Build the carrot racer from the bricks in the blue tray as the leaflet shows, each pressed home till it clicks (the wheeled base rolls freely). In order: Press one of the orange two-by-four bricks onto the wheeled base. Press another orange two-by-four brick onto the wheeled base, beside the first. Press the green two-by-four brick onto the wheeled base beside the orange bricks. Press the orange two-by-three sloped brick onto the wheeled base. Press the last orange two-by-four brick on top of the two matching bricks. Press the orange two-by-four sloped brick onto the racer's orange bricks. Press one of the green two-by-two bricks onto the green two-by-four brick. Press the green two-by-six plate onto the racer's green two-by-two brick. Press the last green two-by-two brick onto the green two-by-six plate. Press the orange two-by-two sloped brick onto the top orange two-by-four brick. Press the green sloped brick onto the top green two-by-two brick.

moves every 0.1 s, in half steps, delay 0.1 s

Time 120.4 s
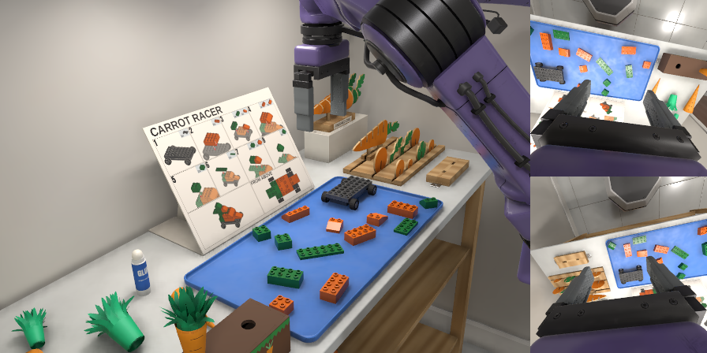C523 R591566509500600500437500422094e672525529 L519562454500600500437500422094e534513372

hold
B501500506
B503500520
L499500499 B505500539
R496500499 B507500554
R494500497 B508500562
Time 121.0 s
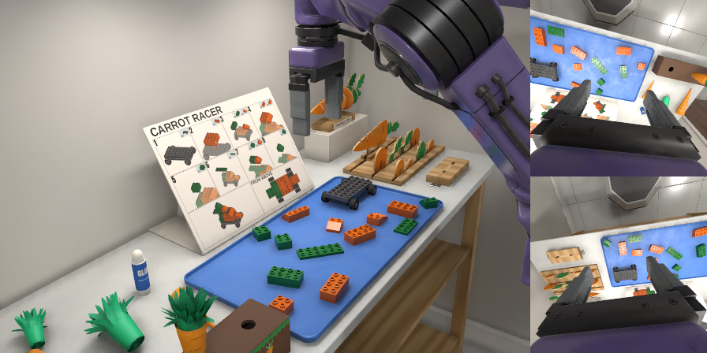C523 R581566506500600500445500416094e659525533 L514561444500600500445500417094e537513363

L497500497 B508500562
L500500497 B507500554
B505500539
L503498501 B503500520
L502498503
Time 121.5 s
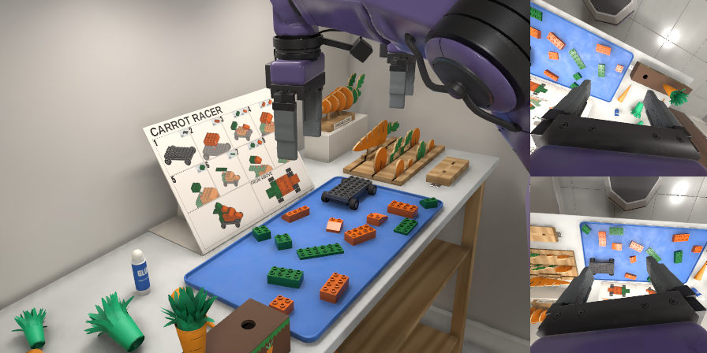C523 R562566496500600500460500408094e635525537 L507562424500600500460500408094e544513349

R504500502 L503498505
hold
hold
hold
R493518495500506500484
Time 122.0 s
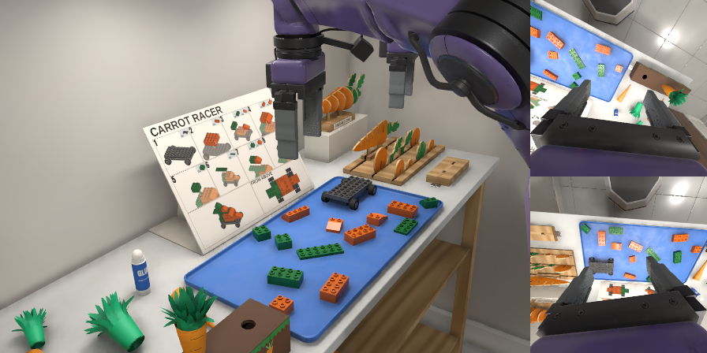C523 R563566497500600500460500408094e635525537 L507561425500600500460500409094e543513350

R487538494500514500500
R480564489500520500500
R471580486500526500500
R465598483500528500500e457516506
R462612478500528500500e447520505
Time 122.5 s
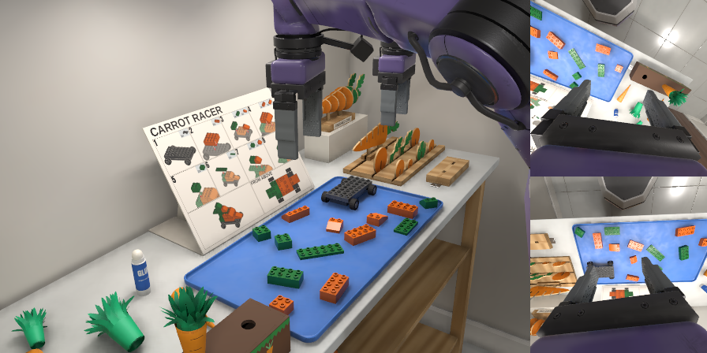C523 R558581494500600500445500416078e630526537 L507561425500600500460500409094e543513350

R459620477500528500500e440524504
R459622477501528502500e437522499
R459624477501528502500e435522496
R459622477499528503500e431526492
R460622479498528501500e430530490
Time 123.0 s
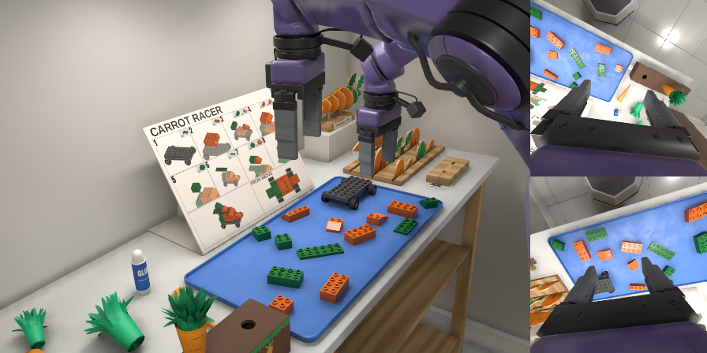C523 R549607489501600500429501430078e616531537 L507561425500600500460500409094e543513350

R461616481499528503500e430532487
R468606484499528503500e438530485
R473590485501528502500e447526484
R480572489501526502500
R486552492501522502500
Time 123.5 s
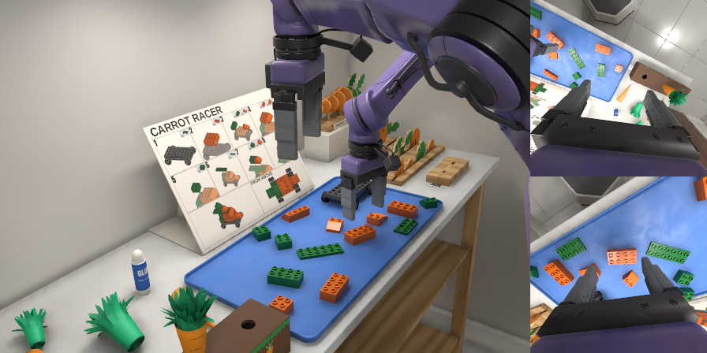C523 R543626486501600500417501444078e603537533 L507561425500600500460500409094e543513350

R494532497498514501500
hold
hold
hold
hold
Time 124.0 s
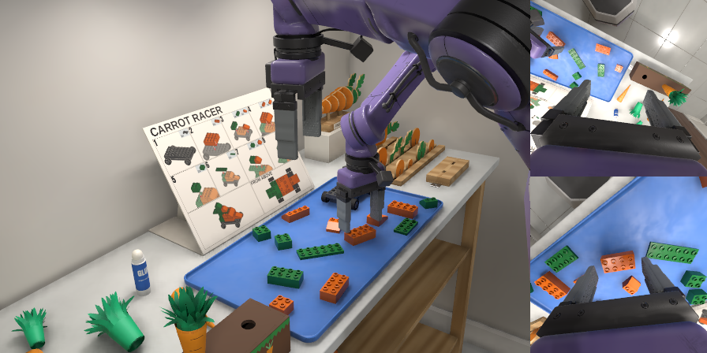C523 R542630486500600500414500449078e601538533 L507561425500600500460500409094e544513350

R500514500
R501530502503502501495
R501538502
R500536500
R500524500
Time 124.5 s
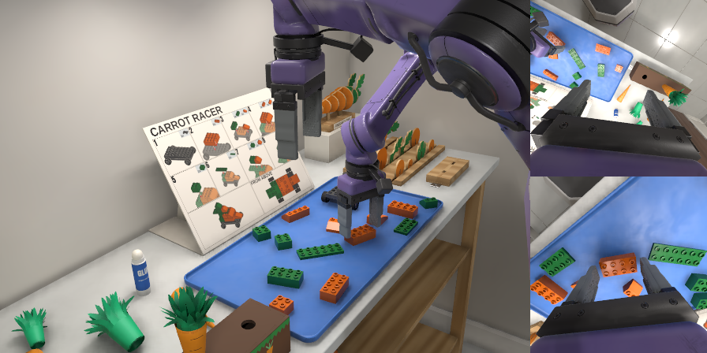C523 R542636486500600501413500450073e599540532 L507561425500600500460500409094e543513350

Re499512505
hold
R500500500498500501460
R500500500498498501460
R500500500500500500460
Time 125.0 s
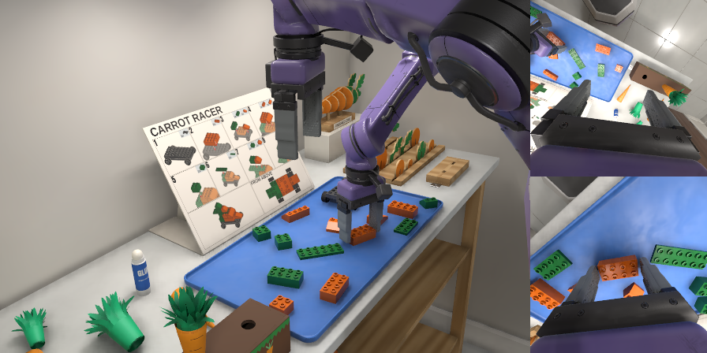C523 R542637486500600500414500450063e599542533 L507561425500600500460500409094e543513350

R502500499500500500490
R500496500500500500490
R500476500500500500490
R500454504500498500500
R501442525500494500500
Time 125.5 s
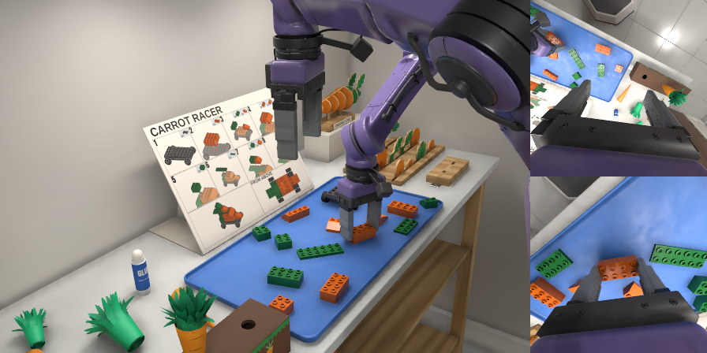C523 R542634486500600500414500449062e600540533 L507561425500600500460500409094e543513350

R499442554500488500500e547490526
R498450589500484500500e559506538
R497460615499480498500e566518543
R498470633502478499500e565524541
R499478639502476499500e562526536
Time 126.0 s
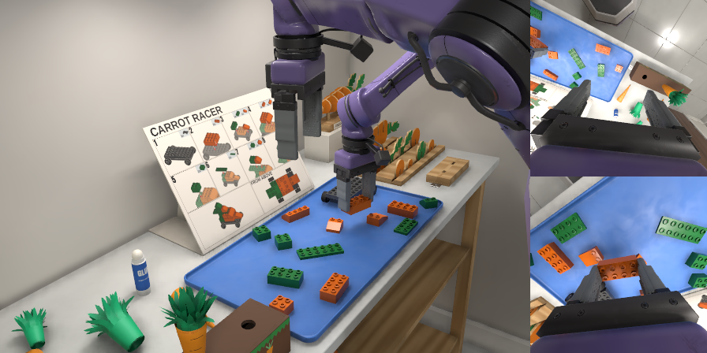C523 R542624504500600500420499440062e613541540 L507562425500600500460500409094e543513349

R499486639502476499500e553532532
R498492637502476499500
R498502626502476499500
R498508609502476499500
R500516581502478499500
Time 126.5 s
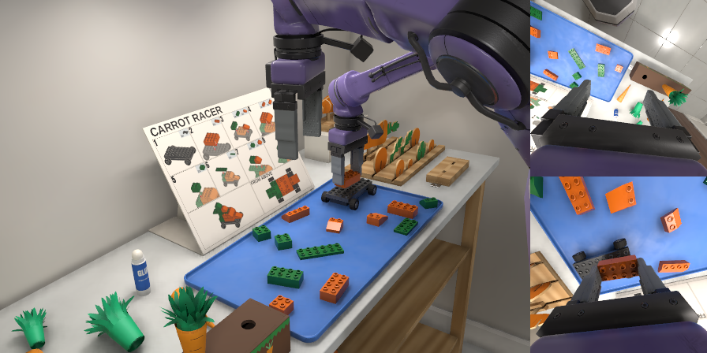C523 R541622532500600500433500426062e622547546 L507561425500600500460500409094e543513349

R499520554500482500500
R500520528
R500516512501494502500
hold
hold
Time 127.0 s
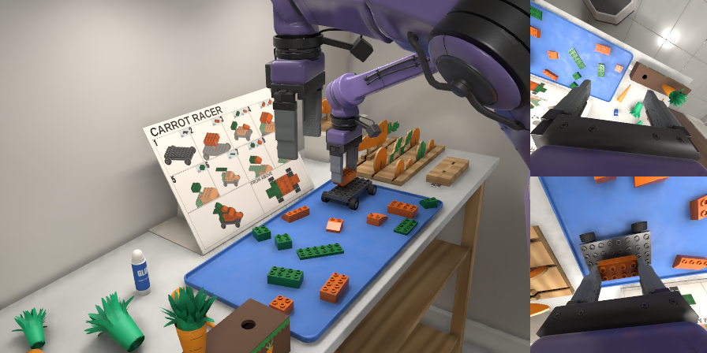C523 R541626539500600500439500421062e622549546 L507561425500600500460500409094e543513349

R500500500
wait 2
R500506500
R498510501
R498514501
R500514500
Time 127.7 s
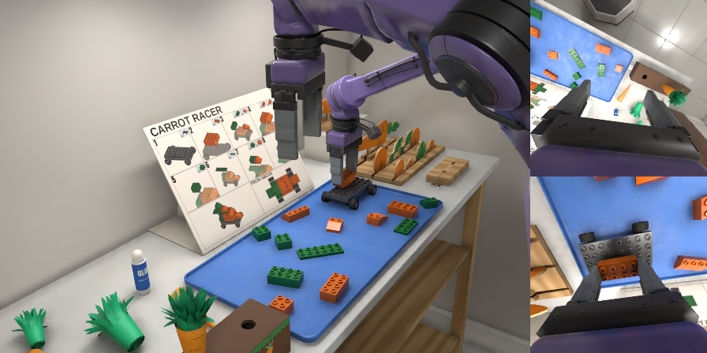C523 R541627540499600500439500421062e622549546 L507561425500600500460500409094e543513350

R500514500
R502516499
R500524500e494512501
R500532500499500498500e492518502
R501534502
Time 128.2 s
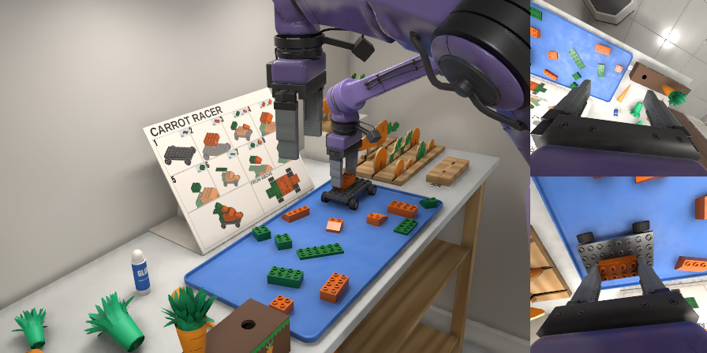C523 R541629539499600501439500421062e621550547 L508561424500600500460500409094e543513349

hold
hold
hold
hold
R504514502 L490502487
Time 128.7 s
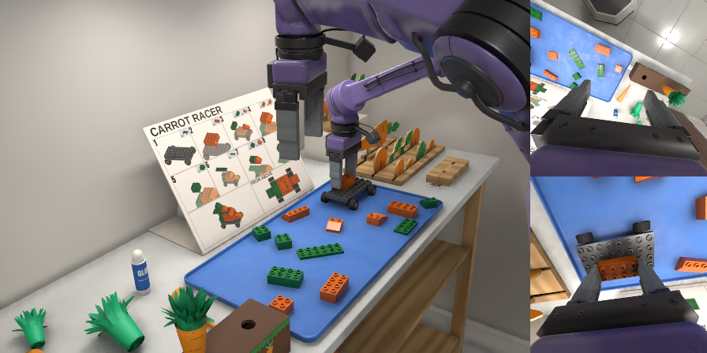C523 R541629539499600500439500421062e621551547 L508561424500600500460500409094e543513349

R504504502499500498514 L485502465
R504500502 L478500439
R498486501 L475500417e506522434
R499466498 L473498398e507528424
R499448494 L472500387e510534421
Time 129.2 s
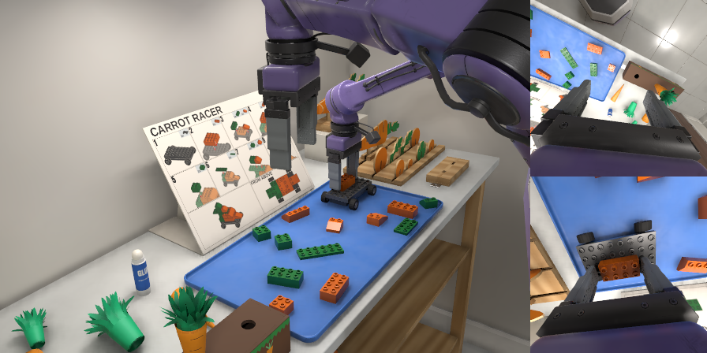C523 R541628540500600500439500421076e622550547 L503561411500600500460500409094e545517339

R494448469 L471500394e514534428
R488458440502498499500 L475502408e506540439
R482474404 L480500429e498542453
R478484381500496500500 L484500444e492538463
R475494369500496500500 L489500465e494526478
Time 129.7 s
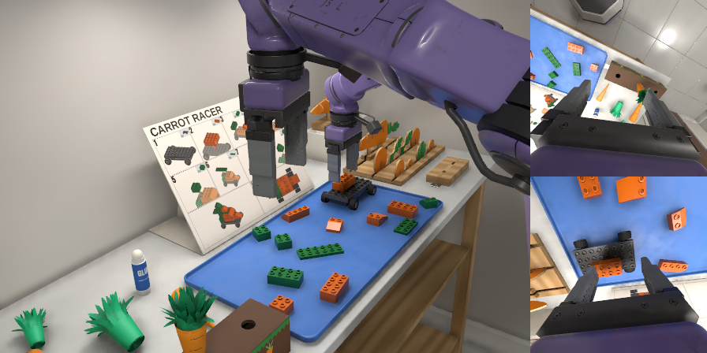C523 R538620526500600501440501420076e618545544 L498561393500600501460501409094e545525326

R475500364500494500500
R474504363e428478459
R475504360497494499500e425482453 L501500502
R475506360e424486449
R475510360498494501500e424484440
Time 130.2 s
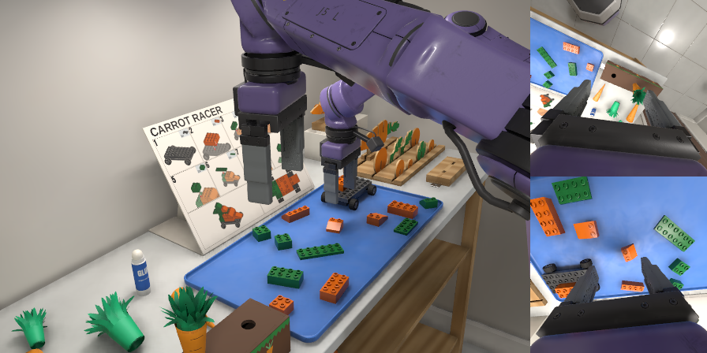C523 R532621493501600501443501418076e603540535 L498561391500600500460500409094e545527324

R474512363e423490434
R473512361498496501500e423494427
R474514363498496501500e425500421
R473516361498494501500e426504416
R475518364e430510411
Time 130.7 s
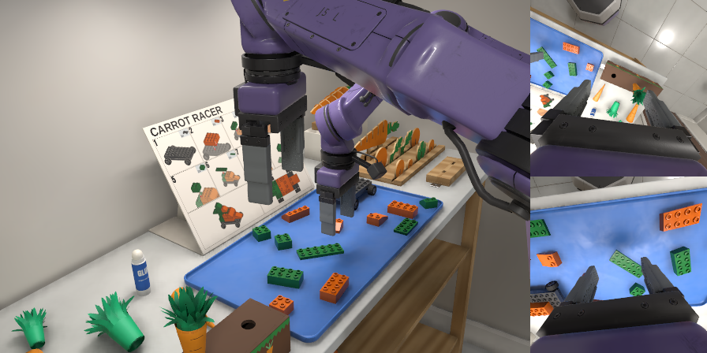C523 R527623467500600501446501416076e586538519 L498561391500600500460500409094e545527325

R474520367498496501500e435516408
R478524381498496501500e446520414
R480524396498494501500e455522422
R484524424e466522441
R489524449e476520458
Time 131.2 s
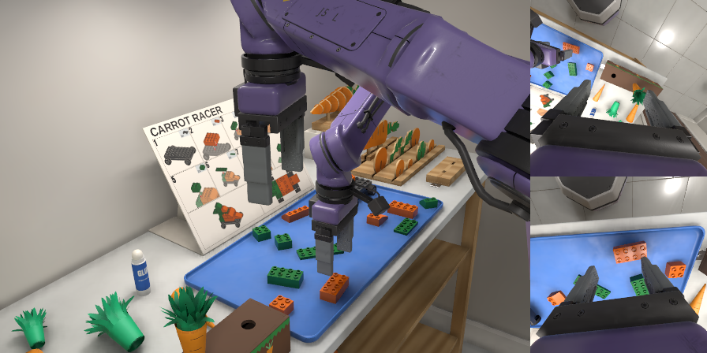C523 R523628442501600500449501414076e575542501 L498561391500600500460500409094e545527325

R493518472e487514477
R497510488501498502500e494508490
Re499502498
hold
hold
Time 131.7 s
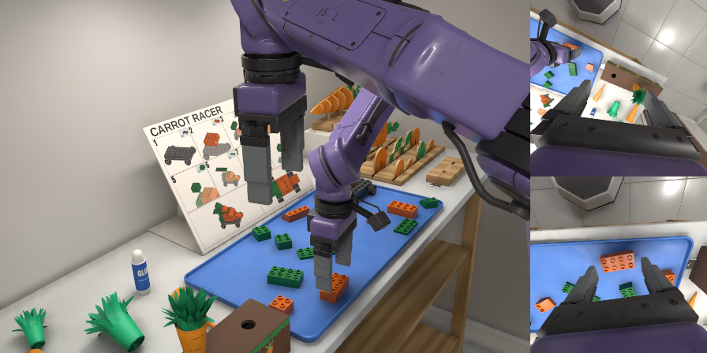C523 R522630439500600501449501414076e573544498 L498561391500600500460500409094e545526324

R501516502
R501530502498500501497
R501540502
R501536502
R501522502500500500500
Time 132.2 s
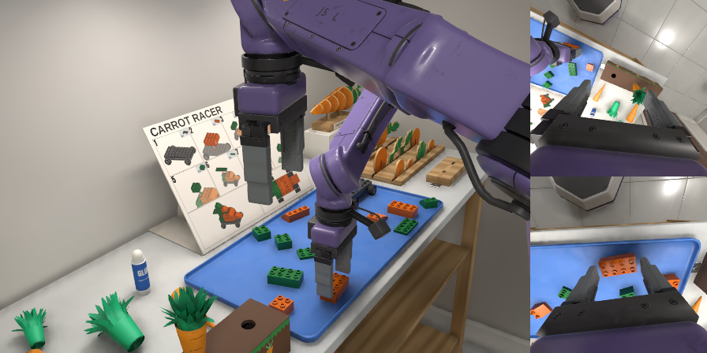C523 R522636439500600500449500414073e572546497 L498562391500600500460500409094e545527324

hold
R500502500
R500500500500500500460
R500500500500500500460
R500500500500500500460
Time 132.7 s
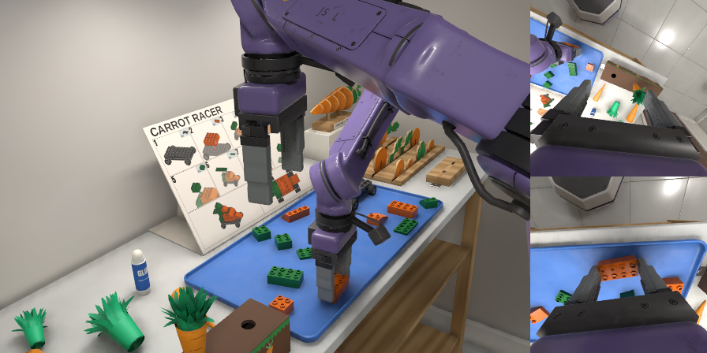C523 R522637439500600500449500414062e572547497 L498562391500600500460500409094e545527324

R500500500500500500490
R500496500500500500490
R500476500500500500490
R501456506e510480510
R508446526e520472530
R515448554500502500500e530470552
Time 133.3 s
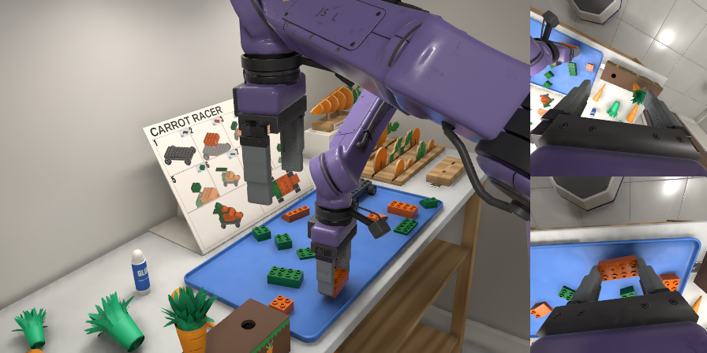C523 R523632440500600500449500414062e573544499 L498562391500600500460500409094e545527324

R524456586500504500500e542468573
R531464609e554472586
R534472623501504497500e563478593
R535476630501504497500e570484594
R536480631501506497500e575488591
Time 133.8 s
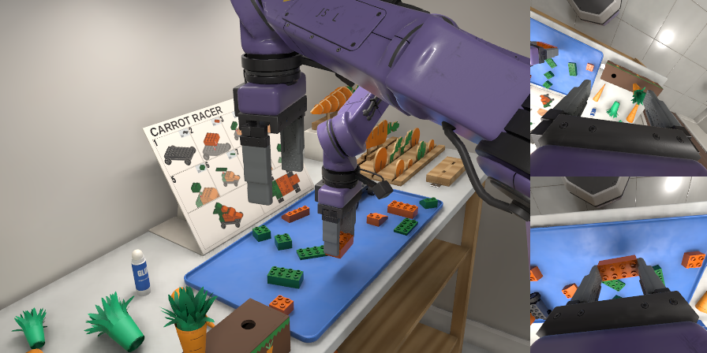C523 R529623465500600500447500415062e585538517 L498561391500600500460500409094e545527325

R537482633e579496586
R537484633502506499500e585498580
R537486633e589502574
R537488633502504499500e587510567
R536488634499504498500e589516562
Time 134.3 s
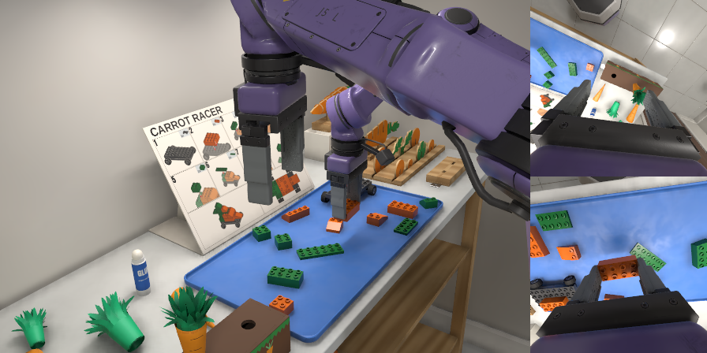C523 R537620493499600500444500417062e603538534 L498561391500600500460500409094e545527324

R536490634499504498500e586520554
R536492634502506499500e584522546
R537496633502506499500e583524540
R535500630e575528533
R533504617502504499500e563528526
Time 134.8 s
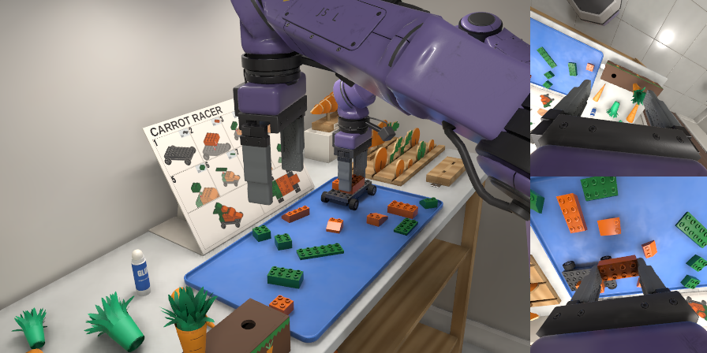C523 R544619521500600499441499419062e621543544 L498562391500600500460500409094e545527324

R527508600502504499500e550526519
R521512576502504499500
R515516554502504499500
R508516530
R504512514500502500500
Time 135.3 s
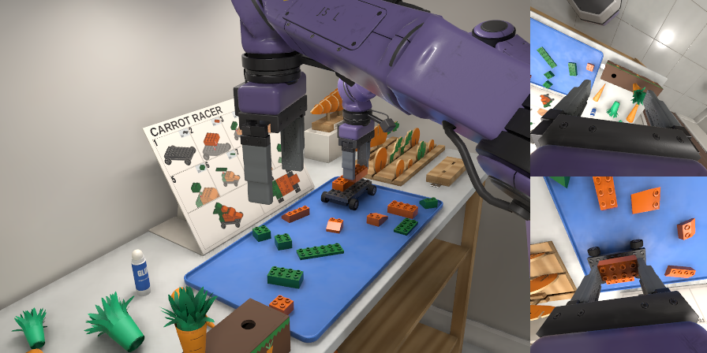C523 R548621534500600500439500421062e629548547 L498561391500600500460500409094e545527325

hold
hold
hold
R499512498
R498522497
R496528498
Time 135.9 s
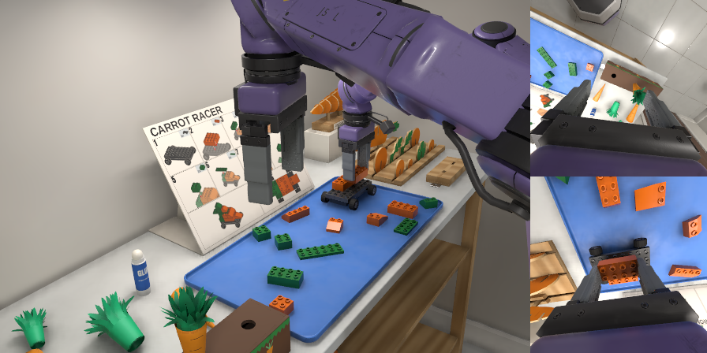C523 R548623534500600500439500421062e628548547 L498561391500600500460500409094e545527325

R496526500
R497520502
R499516503
R500512500
R500510500
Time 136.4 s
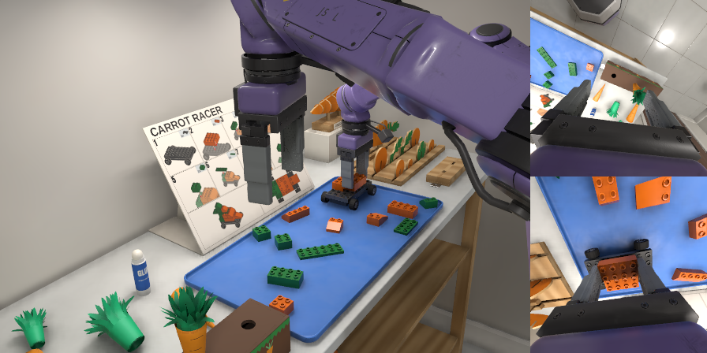C523 R547628534500600500439500421062e627549547 L498562391500600500460500409094e545527325

R500510500
R500516500
R500526500
R501534502
R504536502
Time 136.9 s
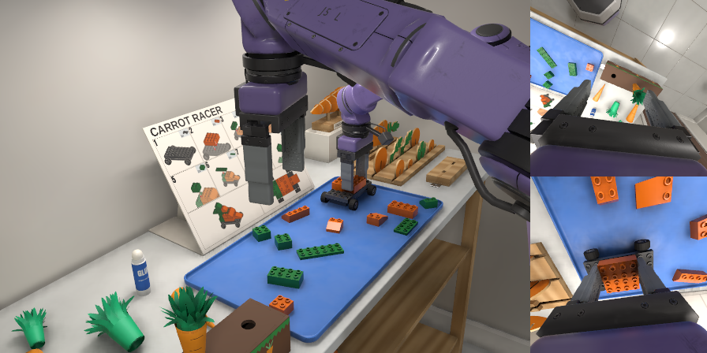C523 R547629534499600500439500421062e626550547 L498561390500600500460500409094e545527324

hold
hold
hold
hold
hold
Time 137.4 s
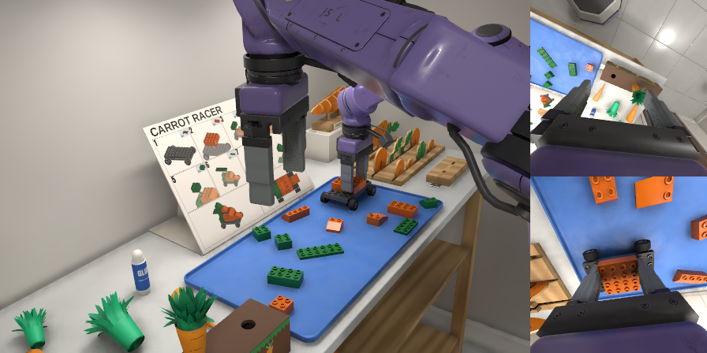C523 R547629534499600500439500421063e626550547 L498561390500600500460500409094e545527324

R504514502e499510503
R504504502
R504500502
R501500502498500497514
hold
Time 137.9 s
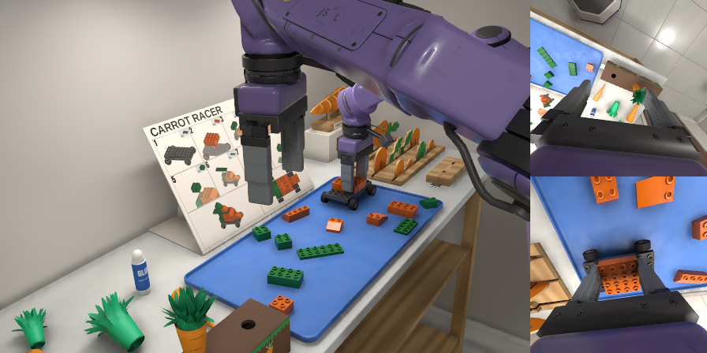C523 R547629534499600500439500421063e627551548 L498562391500600500460500409094e545527325

R500498500
hold
R501494502
R500476500
R498454497500498500500
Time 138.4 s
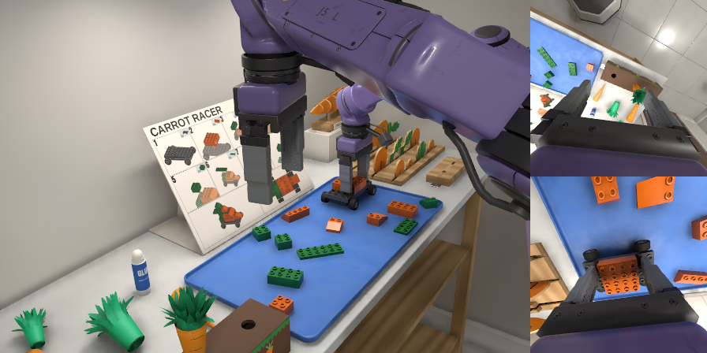C523 R547629534500600500439500421076e627550548 L498561391500600500460500409094e545527324

R487448473500490500500
R473456449500478500500
R456474419500464500500e442480480
R444486398500450500500e426486476
R438496388500438500500e413494469
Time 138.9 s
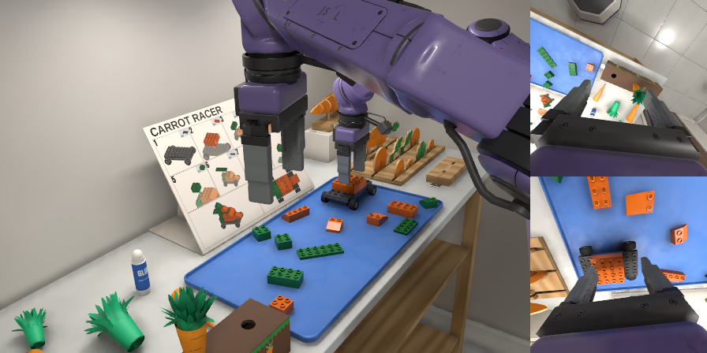C523 R542620525500600500451500413076e619545544 L498561391500600500460500409094e545527325

R435500383500430500500e406496462
R434502381500428500500e405500455
R435504378500426500500e407506450
R435506378498424501500e406516445
R433510379498424501500e410520439
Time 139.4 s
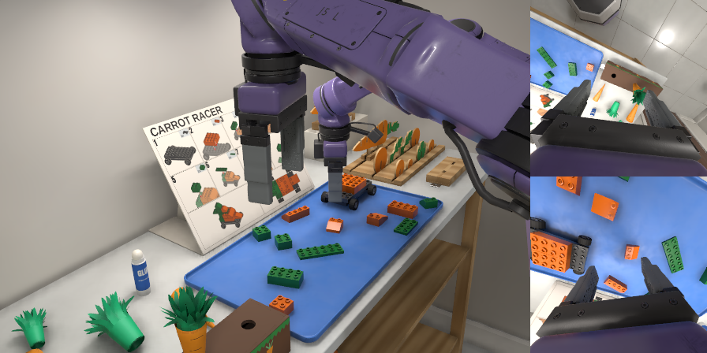C523 R528620500501600500500500400076e599545535 L498561391500600500460500409094e545527325

R434512381498424501500e411524434
R434512381499424503500e414528427
R434514381499424503500e420532421
R434516381499424503500e422540413
R435518383500426500500e430544406
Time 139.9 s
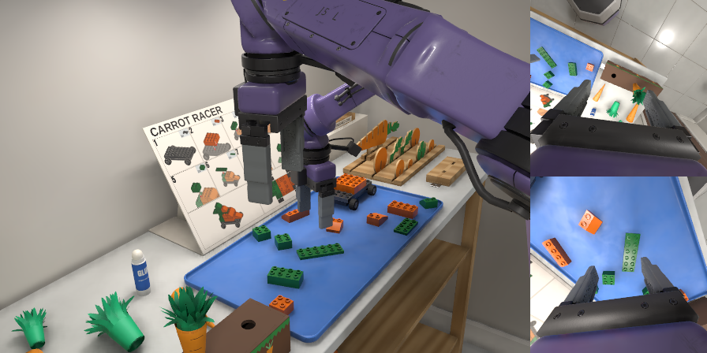C523 R514623475501600500554500416076e581552519 L498562391500600500460500409094e545527324

R438520388500426500500e437548402
R443524401501430502500e448546405
R451524415499436503500e461544416
R464526438499448503500
R475524457499460503500
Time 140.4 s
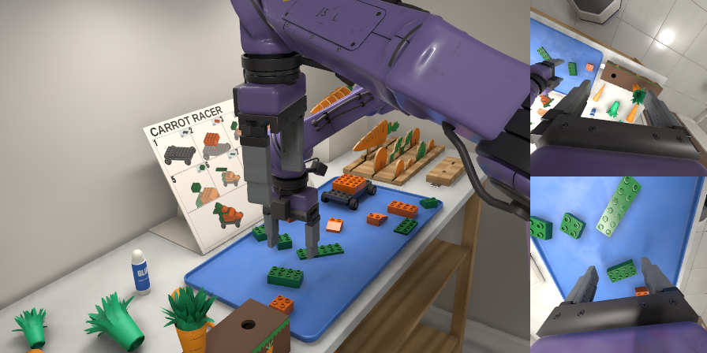C523 R502627453501600500588499453076e569561499 L498562391500600500460500409094e545527325

R485518478499476503500
hold
hold
R498500501500500500500
hold
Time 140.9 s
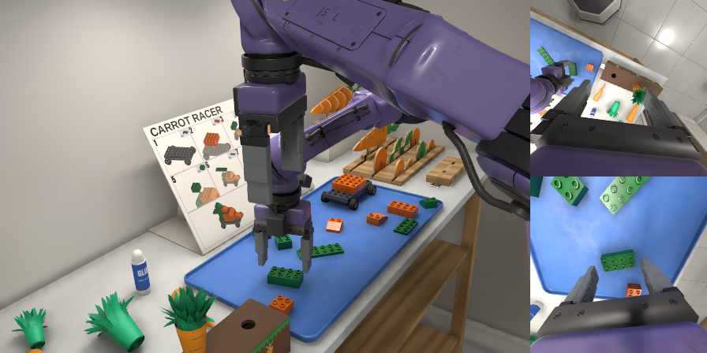C523 R500630449500600500594500466076e568563496 L498561391500600500460500409094e545527325

hold
hold
R500516500
R500532500500500500497
R502540499
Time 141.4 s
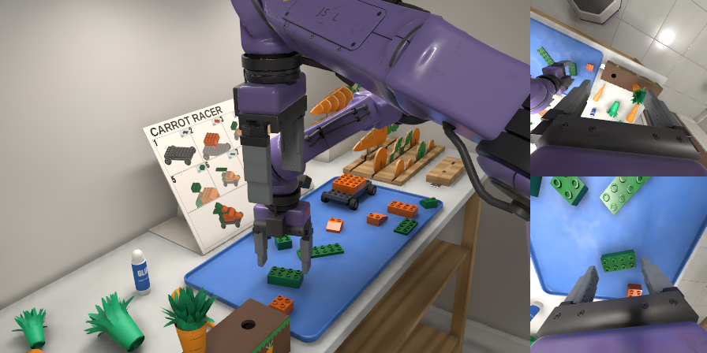C523 R500632449500600500594500466075e568564495 L498561391500600500460500409094e545527325

R502536499
R502524499
hold
hold
R500500500500500500460
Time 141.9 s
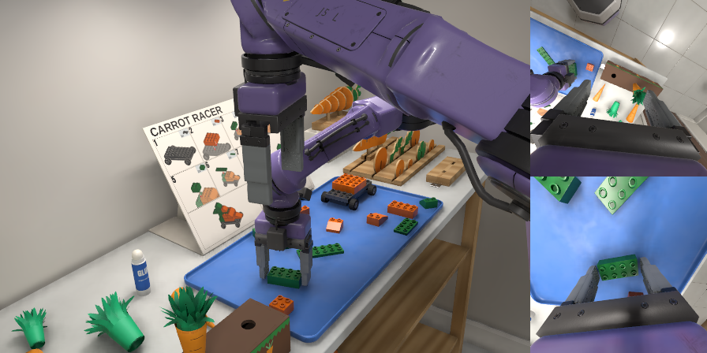C523 R500637448500600500594500466071e568567495 L498561391500600500460500409094e545527325

R500500500500500500460
R500500500500500500460
R500498500500500500490
R500496500500500500490
R500476500500500500490
R502456503e503482510
R512446525500502500500e510472533
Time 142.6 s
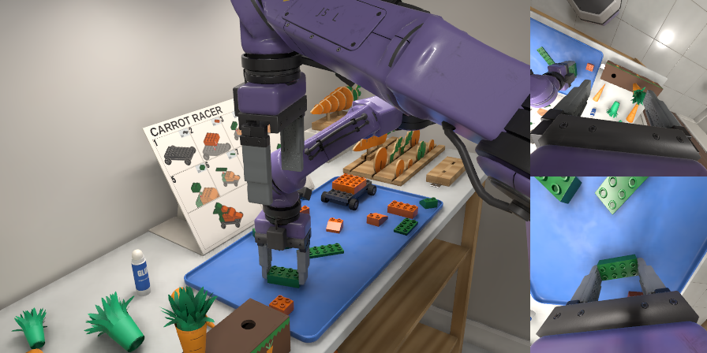C523 R500635448500600500594500466062e568565495 L498562391500600500460500409094e545527325

R527450551500506500500e519470561
R542458582500508500500e537464592
R553466601500510500500e549466606
R561472615499510498500e558474609
R566478619501510497500e568478606
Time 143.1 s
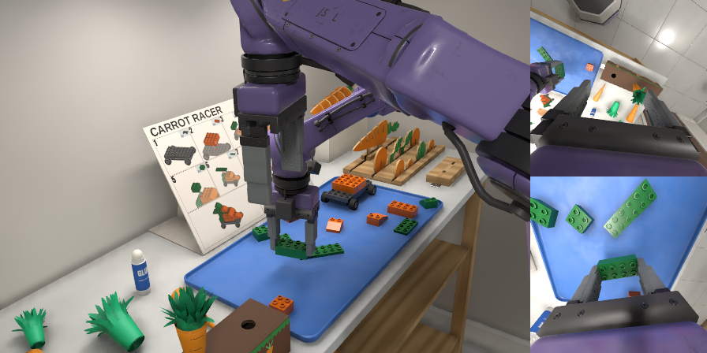C523 R507626462499600500592501462062e576558513 L498562391500600500460500409094e545527324

R565480622501510497500e577482601
R565484622501510497500e581484592
R566484623501510497500e587490586
R566486623501510497500e589494578
R566486623501510497500e595498572
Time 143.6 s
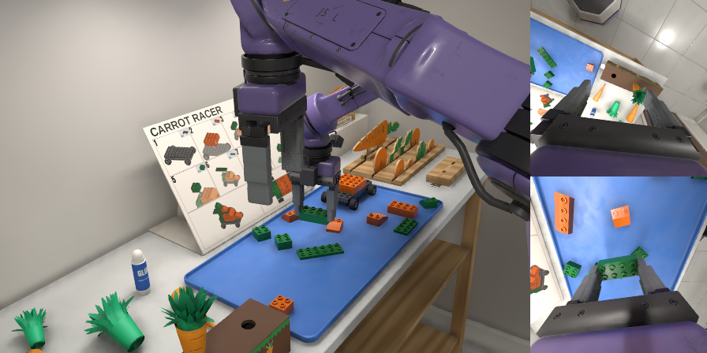C523 R522621490500600500589500455062e593555533 L498562391500600500460500409094e545527324

R566490623499510498500e597500564
R566492623500510500500e600504558
R566492623502510499500e597506548
R566492623502510499500e598514543
R566494623501510497500
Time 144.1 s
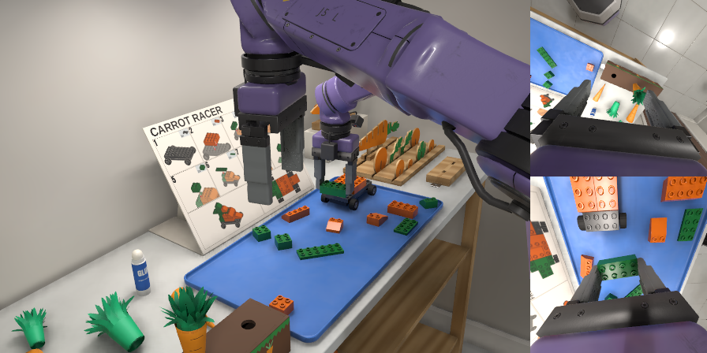C523 R535619516499600500586501448062e614556546 L498562391500600500460500409094e545527324

R565498622499510498500
R563500618499510498500
R558504605502510499500
R550506591502510499500
R537512569502510499500
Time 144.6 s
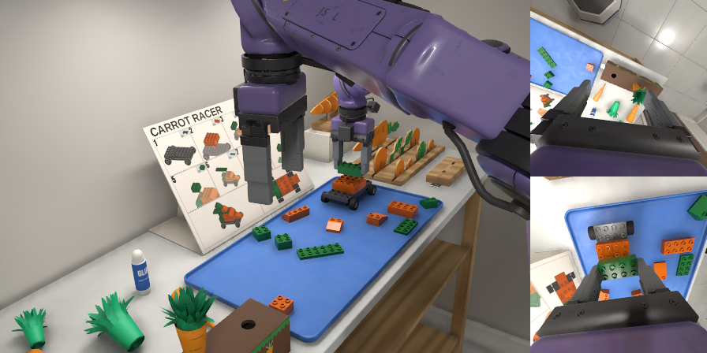C523 R547619538500600500582500443062e632559550 L498561391500600500460500409094e545527324

R526516550
R513516527
R507512512500502500500
hold
R500504500
